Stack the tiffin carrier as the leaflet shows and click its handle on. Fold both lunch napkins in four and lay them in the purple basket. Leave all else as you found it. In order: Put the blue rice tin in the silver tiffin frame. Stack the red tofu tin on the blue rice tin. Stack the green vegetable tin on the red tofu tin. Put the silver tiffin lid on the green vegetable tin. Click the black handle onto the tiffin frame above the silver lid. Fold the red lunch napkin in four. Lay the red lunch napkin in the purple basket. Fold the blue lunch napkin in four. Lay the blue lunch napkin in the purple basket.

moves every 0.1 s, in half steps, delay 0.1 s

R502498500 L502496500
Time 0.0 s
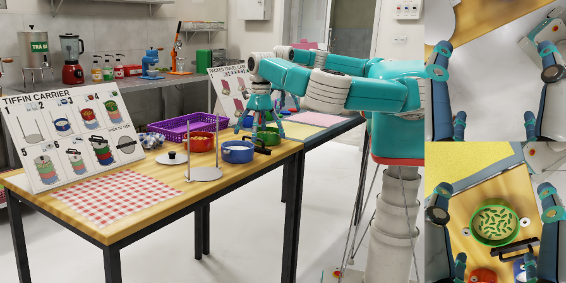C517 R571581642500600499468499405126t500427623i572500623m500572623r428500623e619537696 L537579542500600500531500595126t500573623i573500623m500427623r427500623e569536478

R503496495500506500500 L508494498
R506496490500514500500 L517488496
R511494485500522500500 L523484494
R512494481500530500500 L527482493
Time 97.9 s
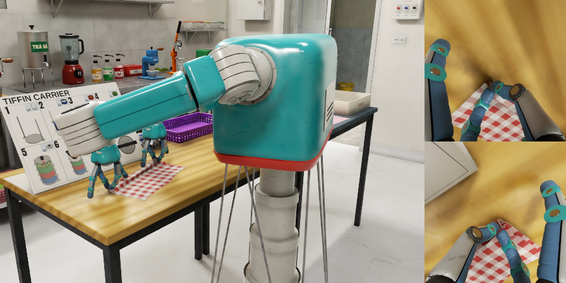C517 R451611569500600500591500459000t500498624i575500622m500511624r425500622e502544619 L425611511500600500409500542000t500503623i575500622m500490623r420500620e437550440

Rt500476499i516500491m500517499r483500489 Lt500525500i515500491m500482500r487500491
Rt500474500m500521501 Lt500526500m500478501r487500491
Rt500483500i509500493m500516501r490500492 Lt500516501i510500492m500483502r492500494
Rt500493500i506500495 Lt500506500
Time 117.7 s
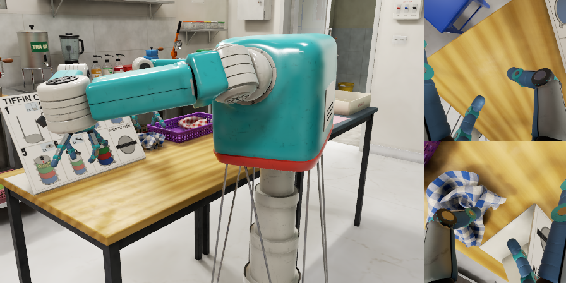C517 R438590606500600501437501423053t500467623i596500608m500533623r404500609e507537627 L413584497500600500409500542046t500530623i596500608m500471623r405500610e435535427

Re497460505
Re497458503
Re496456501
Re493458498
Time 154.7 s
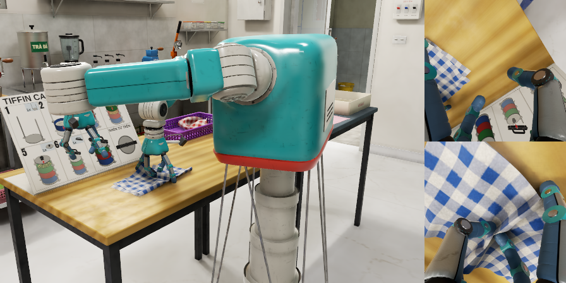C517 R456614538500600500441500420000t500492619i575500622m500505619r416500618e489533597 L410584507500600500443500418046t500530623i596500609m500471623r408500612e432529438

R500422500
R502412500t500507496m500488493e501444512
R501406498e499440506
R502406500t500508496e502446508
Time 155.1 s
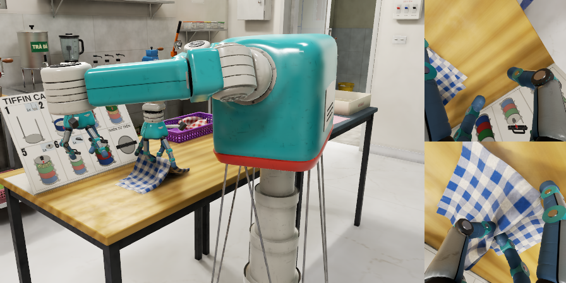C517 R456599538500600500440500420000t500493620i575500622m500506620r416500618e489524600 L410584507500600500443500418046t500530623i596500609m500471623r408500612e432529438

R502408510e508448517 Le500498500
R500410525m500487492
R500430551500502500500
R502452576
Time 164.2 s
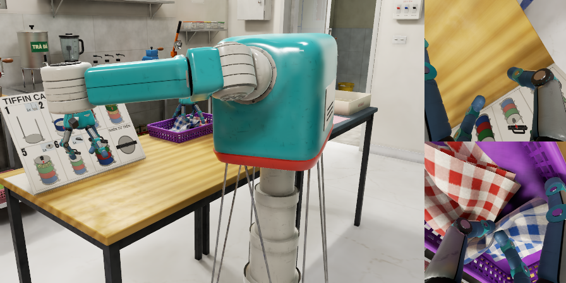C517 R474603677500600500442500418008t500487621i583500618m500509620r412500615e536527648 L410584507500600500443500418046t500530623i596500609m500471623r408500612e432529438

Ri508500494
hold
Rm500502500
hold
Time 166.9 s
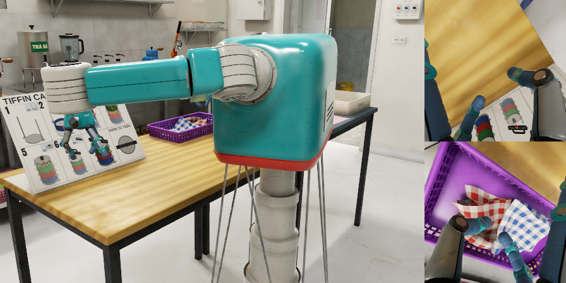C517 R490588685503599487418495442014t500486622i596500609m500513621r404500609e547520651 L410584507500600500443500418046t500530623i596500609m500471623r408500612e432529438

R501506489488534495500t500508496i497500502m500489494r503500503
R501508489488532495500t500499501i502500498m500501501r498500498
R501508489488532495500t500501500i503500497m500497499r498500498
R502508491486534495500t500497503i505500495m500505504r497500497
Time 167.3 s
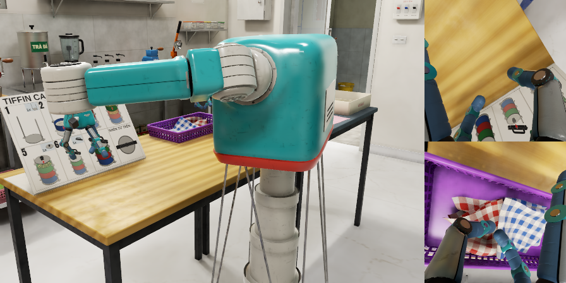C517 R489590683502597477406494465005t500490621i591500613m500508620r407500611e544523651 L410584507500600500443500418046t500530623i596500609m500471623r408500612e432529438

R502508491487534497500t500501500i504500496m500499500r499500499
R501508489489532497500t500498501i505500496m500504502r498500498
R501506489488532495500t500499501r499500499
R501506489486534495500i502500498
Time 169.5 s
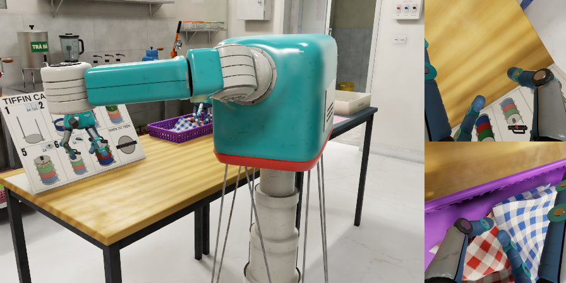C517 R489606678492591459402500519011t500488623i594500610m500512623r404500608e539536648 L410584507500600500443500418046t500530623i596500609m500471623r408500612e432529438

R509500494500528500500
R509498496498534500500
R505498497499536502500
R503498497500536500500
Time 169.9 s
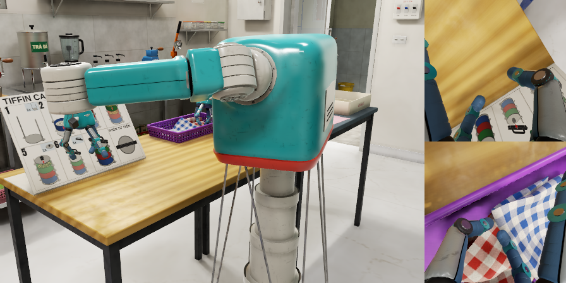C517 R490606678485591461407500535011t500488623i594500610m500512623r404500608e546534650 L410584507500600500443500418046t500530623i596500609m500471623r408500612e432529438

R503496497500536500500
R504496499500536500500
R504498501500536500500e528482505
R504498501500536502500
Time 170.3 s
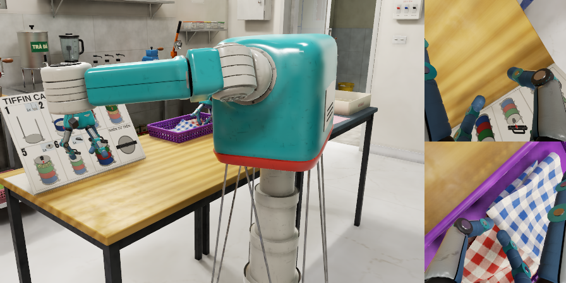C517 R490606678475591466420500560011t500488623i594500610m500512623r404500608e555530652 L410584507500600500443500418046t500530623i596500609m500471623r408500612e432529438

R504496499500532502500
R504496499500518500500
R502498500500506500500
hold
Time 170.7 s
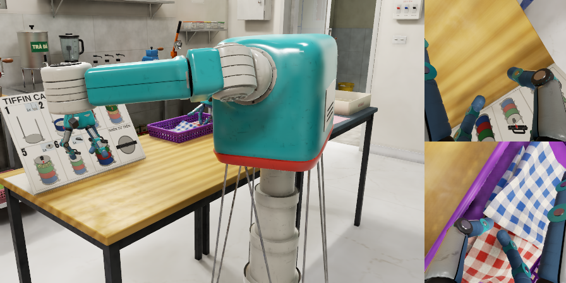C517 R490606678468591473435500576011t500488623i594500610m500512623r404500608e560527653 L410584507500600500443500418046t500530623i596500609m500471623r408500612e432529438

hold
R502474500t500496500m500504500
R502450500t500487500m500513500
R500436500502494500500t500484500m500517500
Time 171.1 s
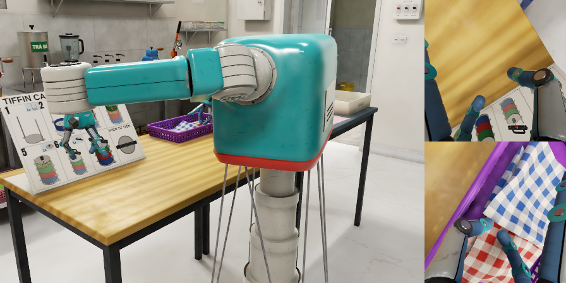C517 R490605678468591473435500576012t500487623i594500610m500512623r404500608e561526653 L410584507500600500443500418046t500530623i596500609m500471623r408500612e432529438

R498434500502488500500
R501452504506480501500
R501476506508470500500
R501488506508466500500
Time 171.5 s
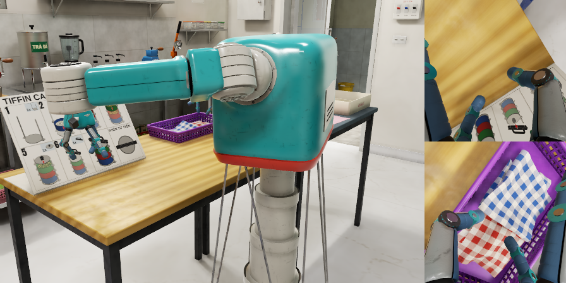C517 R490593678470591473428498570043t500472623i594500610m500528623r404500608e562521653 L410584507500600500443500418046t500530623i596500609m500471623r408500612e432529438

R501490504510466500500e484496500
R501490504510466500500e484494500
R503490505510466500500
R503492505510466500500
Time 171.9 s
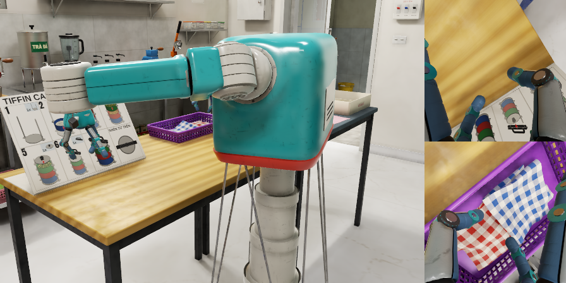C517 R490590680477593473413493549045t500471623i594500610m500529623r404500608e558520653 L410584507500600500443500418046t500530623i596500609m500471623r408500612e432529438

R501488506511466501500
R501488504510466500500
R503490505510466500500
R503492505510466500500
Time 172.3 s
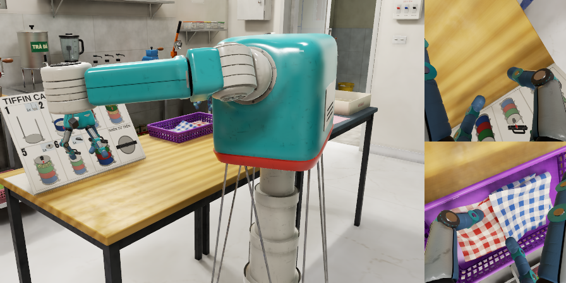C517 R491589681484596475403491524045t500471623i594500610m500529623r404500608e556520653 L410584507500600500443500418046t500530623i596500609m500471623r408500612e432529438

R501490506510466500500
R501488504510466500500
R501490504510468500500
R503490505508468500500
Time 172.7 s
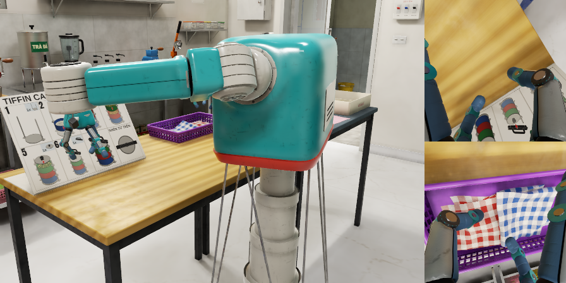C517 R491588682491597479401490498045t500471623i594500610m500529623r404500608e554520652 L410584507500600500443500418046t500530623i596500609m500471623r408500612e432529438

R503490505508466500500
R503490503511466501500
R503490503511466501500e500486498
R503488505510466500500
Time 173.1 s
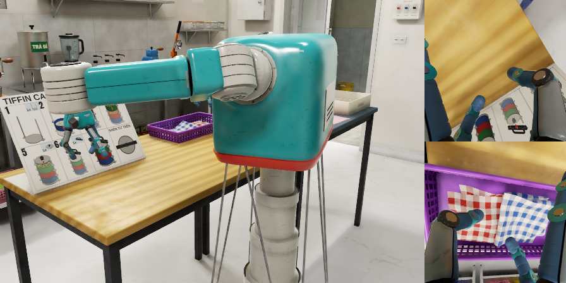C517 R491586684495599485404491472045t500471623i594500610m500529623r404500608e553519652 L410584507500600500443500418046t500530623i596500609m500471623r408500612e432529438

R503488505510466500500
R503490503510466500500
R503490503510466500500
R501490504510468500500
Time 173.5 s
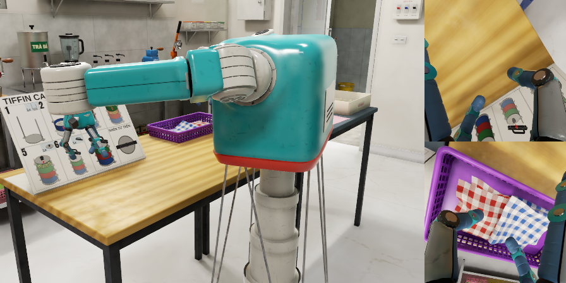C517 R492585685499600492415494448045t500471623i594500610m500529623r404500608e554517652 L410584507500600500443500418046t500530623i596500609m500471623r408500612e432529438

R501490504510468500500
R503492505508474500500
R505494503504482501500
R504496501502490500500
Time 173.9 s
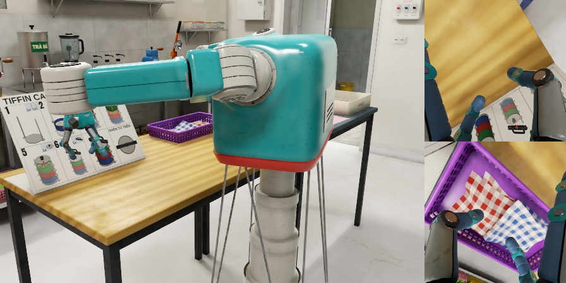C517 R492583686500600499429499429045t500471623i594500610m500529623r404500608e554516652 L410584507500600500443500418046t500530623i596500609m500471623r408500612e432529438

hold
hold
hold
R504480491t500491500m500508500 L514478499t500508500m500492500
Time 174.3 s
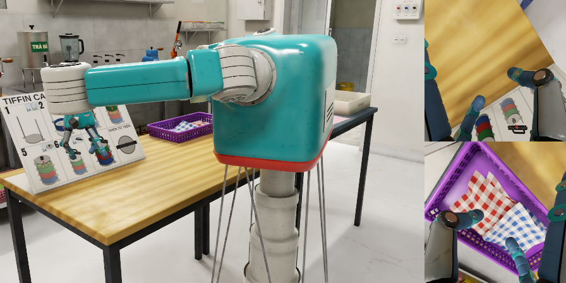C517 R492583686500600500433500426045t500471623i594500610m500529623r404500608e555516652 L410584507500600500443500418046t500530623i596500609m500471623r408500612e432529438

R506458482t500486500m500514500 L529456499t500513500m500486500
R510438475 L541436500
R511426470 L549424498
R510424467 L553420499
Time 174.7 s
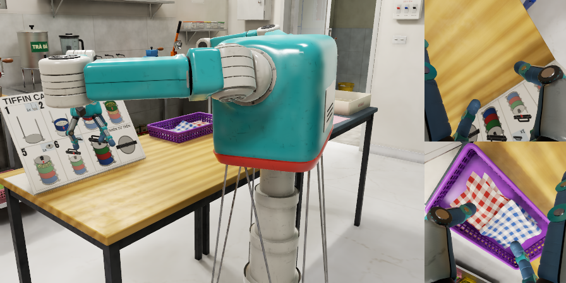C517 R493573682500600500433500426069t500459623i594500610m500541623r404500608e558512652 L417574507500600500443500418069t500541623i596500609m500459623r408500612e432525436

R511426468 L551422500
R510440475 L541436498
R508458482 L531454499
R503476489 L516476500
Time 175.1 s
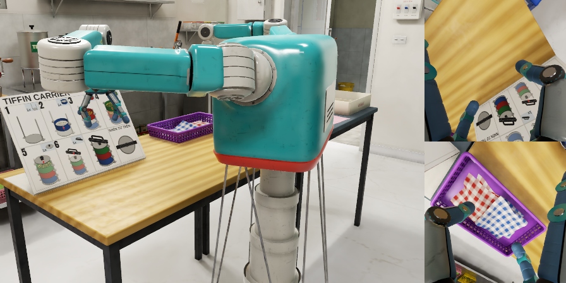C517 R495560676500600500432500426072t500457623i594500610m500543623r404500608e563506651 L426560507500600500443500418072t500543623i596500609m500457623r408500612e432518435

hold
hold
hold
hold
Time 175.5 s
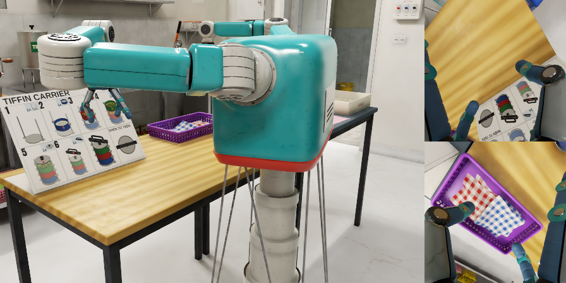C517 R495558675500600500433500426072t500457623i594500610m500543623r404500608e564505651 L428558507500600500443500418072t500543623i596500609m500457623r408500612e432516435

hold
hold
hold
hold
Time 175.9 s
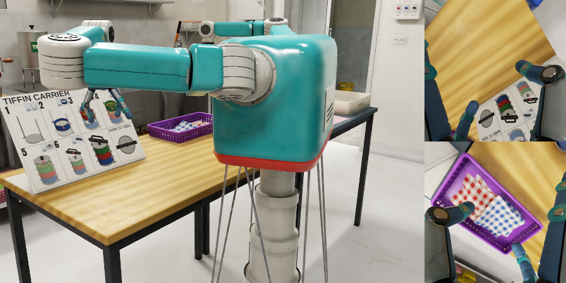C517 R495558675500600500433500426072t500457623i594500610m500543623r404500608e564505651 L428558507500600500443500418072t500543623i596500609m500457623r408500612e432516435

hold
hold
hold
hold
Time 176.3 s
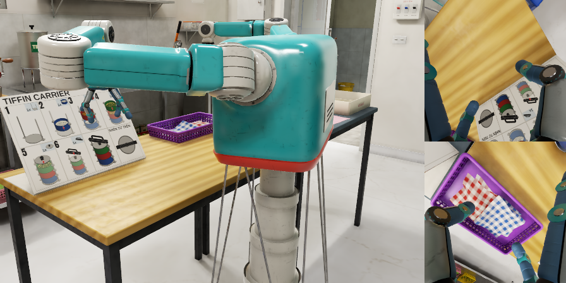C517 R495558676500600500433500426072t500457623i594500610m500543623r404500608e564505651 L428558507500600500443500418072t500543623i596500609m500457623r408500612e432516435

done
